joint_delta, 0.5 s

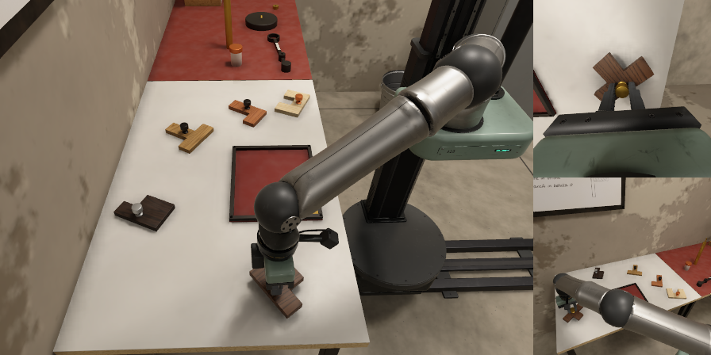R joints 30 65 -39 61 39 65 21, 493 -500 52, 0 0 -100, 100 4 0, 23. Torso joints 468. Camera 866 -541 719, -70 4 -71, 4 100 1

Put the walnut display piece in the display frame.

R524392510625451476254489
